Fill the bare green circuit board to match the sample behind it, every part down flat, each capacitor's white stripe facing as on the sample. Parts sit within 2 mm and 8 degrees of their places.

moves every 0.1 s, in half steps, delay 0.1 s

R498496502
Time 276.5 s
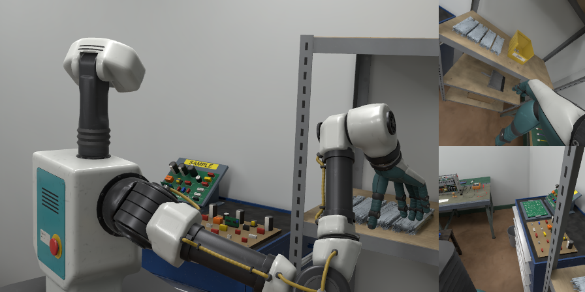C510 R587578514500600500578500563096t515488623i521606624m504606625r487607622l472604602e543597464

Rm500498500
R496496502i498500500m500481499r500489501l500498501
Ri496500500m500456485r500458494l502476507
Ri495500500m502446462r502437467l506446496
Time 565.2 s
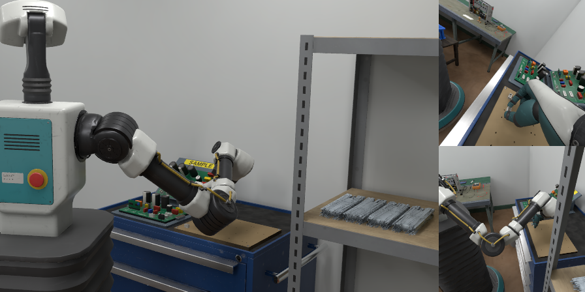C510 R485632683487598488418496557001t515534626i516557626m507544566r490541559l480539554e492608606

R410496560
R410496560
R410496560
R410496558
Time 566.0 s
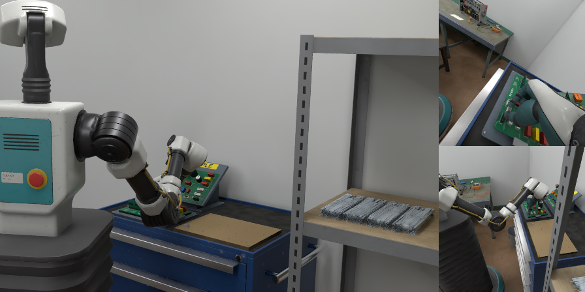C510 R448632709487598487418497557001t515534626i516557626m507544566r490541559l480539554e454610633

R412502558
R418502556
R427504549
R438506541
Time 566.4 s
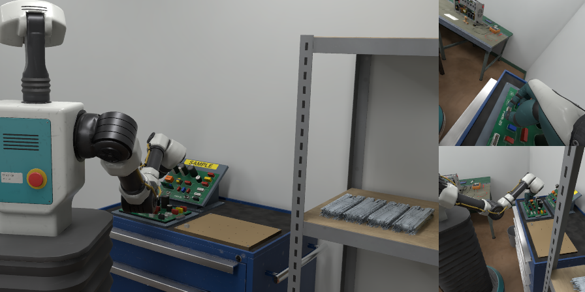C510 R428634723487598487418497557001t515534626i516557626m507544566r490541559l480539554e440602642

R451508532
R462508522
R477510513
R489508505
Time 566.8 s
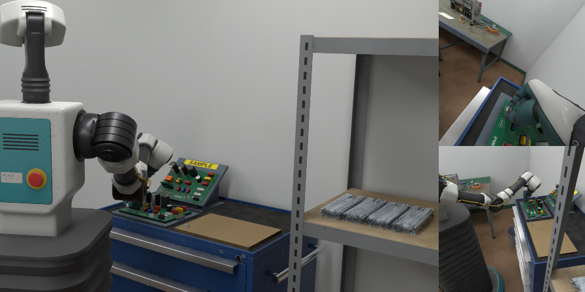C510 R421636729487598487418497557001t515534626i516557626m507544566r490541559l480539554e436597646

R494506501
hold
hold
hold
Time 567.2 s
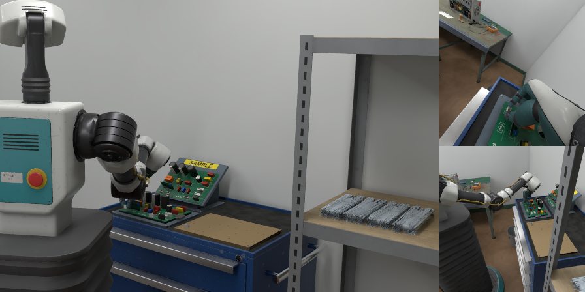C510 R420638729487598488418497557001t515534626i516557626m507544566r490541559l480539554e435597646

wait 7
R500498496500506498500
R498498496500510498500
R496500496
R498500496
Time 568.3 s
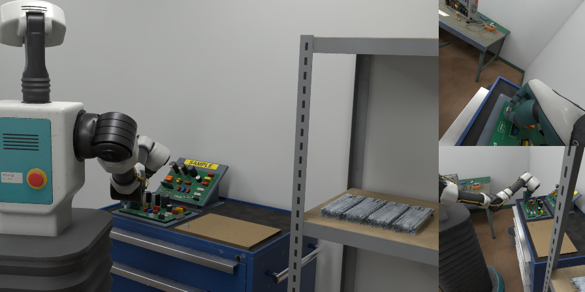C510 R420638729487598488420497560001t515534626i516557626m507544566r490541559l480539554e435599644

R498502498
R498502498
R498500498
hold
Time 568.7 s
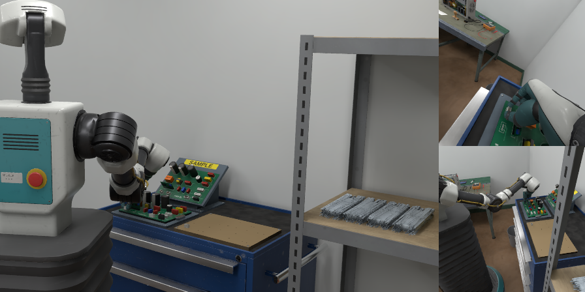C510 R420639729487598488420497560001t515534626i516557626m507544566r490541559l480539554e435599644

hold
R498500498
R498502498
hold
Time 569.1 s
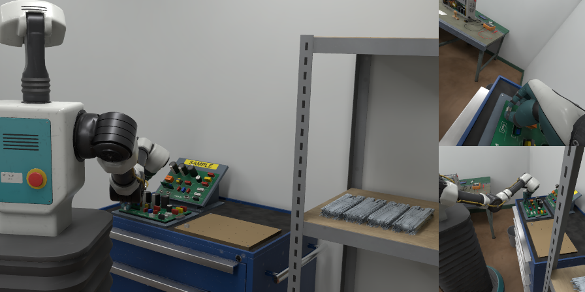C510 R420639729487598488420497560001t515534626i516557626m507544566r490541559l480539554e435599644

hold
Rt500504499i501495499
Rt500501500i500498500
Rt500499500i500501500
R500496496t500497500i499503500
R502490496t500495499i499505499
R503482494t500489499i499513499m500499503r500500502l500500503
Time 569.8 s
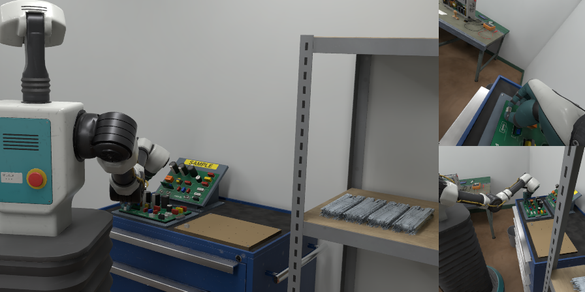C510 R420639729487598488420497560005t515532626i515559626m507544566r490541559l480539554e435599644

R513476487502500498500t500492499i499511499m500500505
R525474475i500506500
R544476463504500498500t501500500i500501500m500501504r500500502l500500502
R557478455504498498500
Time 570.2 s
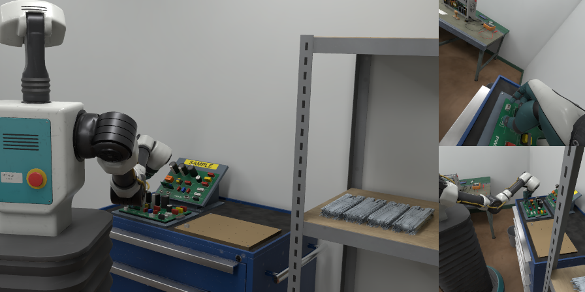C510 R426634724489599490420497560018t515523625i515570626m507544571r490541562l479539557e438604641

R572484444504498496500t500501500r500500502l500500502
R579486437506498495500i500499500m499500502r500500502
R587492432506498495500
R589494432506498495500r500500502l500501501
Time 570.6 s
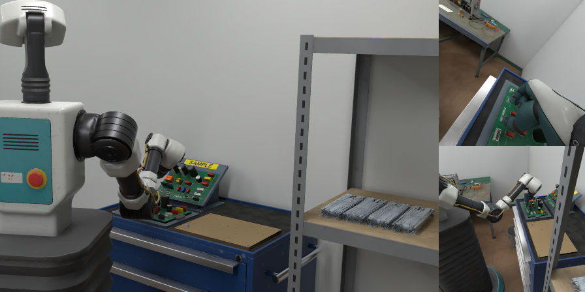C510 R443632712492600494420497559017t515524625i515570626m506544573r490541564l479538559e450613631

R589496432506498497500m500500501
R589498432506498497500
R585502434506498495500
R581504436506498495500
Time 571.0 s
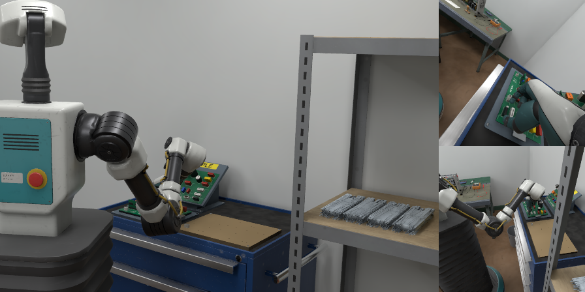C510 R460632700494600498419497558017t515524625i515570626m506543574r490541566l479539560e470617617

R570504444506498497500r500499500
R559506453504498498500
R542512465502498498500
R528514477
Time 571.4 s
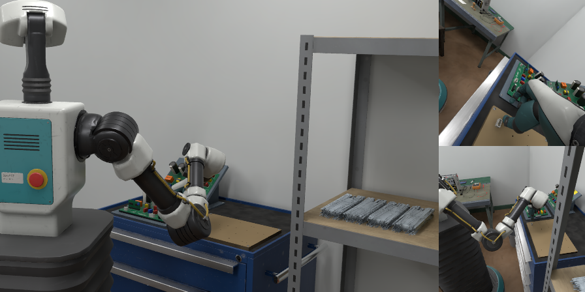C510 R474634689497600501418497557017t515524625i515570626m506543574r490540566l479539560e486614603

R513512488502500500500
R504508496
R500504498
hold
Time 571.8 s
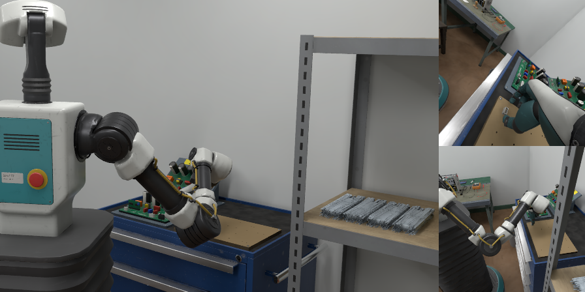C510 R477637687497600503418496557017t515524625i515570626m506543574r490540566l479539560e488613600

hold
hold
R498512500t500506500i500494500
R496524500
